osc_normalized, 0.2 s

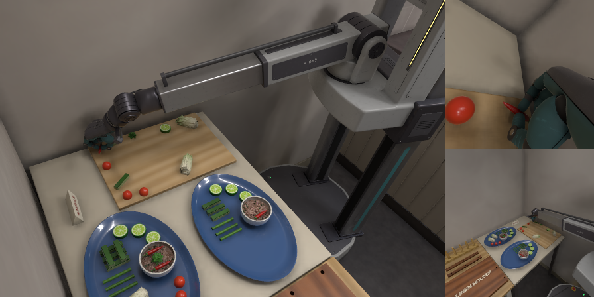R 913 1 28, -4 -14 -99, 96 -28 0, 0, tips 18 38 104, 19 56 103, 7 33 73, -8 29 67, -17 30 59. Base. Camera 804 893 879, -25 -67 -70, -96 26 9

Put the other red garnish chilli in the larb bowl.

[-0.096, 0.074, 0.214, 0.009, 0.034, 0.162, 1.00, 0.000, 0.000, 0.000, 0.000, 0.000, 0.000, 0.000, 0.000, 0.000, 0.000, 0.000, 0.000, 0.000, 0.000, 0.000, 0.000, 0.000, 0.000]
